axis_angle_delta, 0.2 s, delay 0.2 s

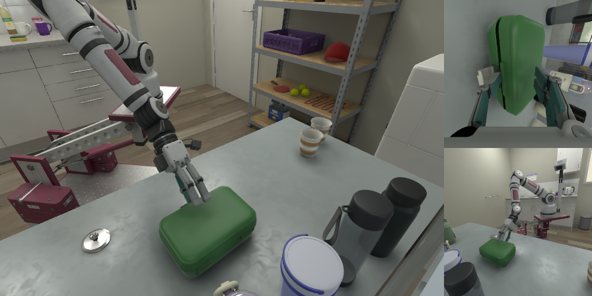R 673 -531 824, 55 -53 -65, 47 -45 76, 63. Camera 801 -930 1264, -12 81 -57, 99 14 -1

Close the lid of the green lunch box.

position: -1.9 1.7 1.0; rotation: 0.72 -0.69 -0.03 0.4; gripper: 8.6
